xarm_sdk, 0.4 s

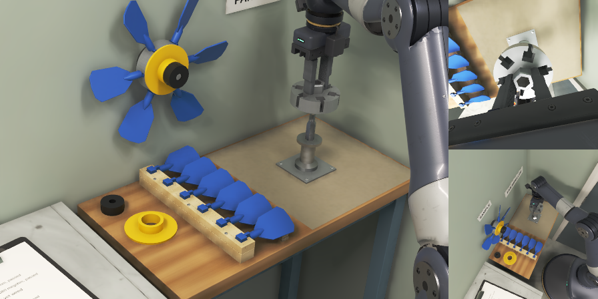R 523 -326 195, -1 0 -100, -17 -99 0, 29. Base. Camera -160 814 831, 53 -67 -52, -76 -64 5
arm.set_servo_cartesian([523.3, -326.5, 195.4, 179.8, 0.3, -9.9])
arm.set_gripper_position(223)
base.move(0.0, 0.0, 0.0)

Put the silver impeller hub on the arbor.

arm.set_servo_cartesian([523.4, -332.5, 181.6, 179.7, 0.2, -9.8])
arm.set_gripper_position(1)
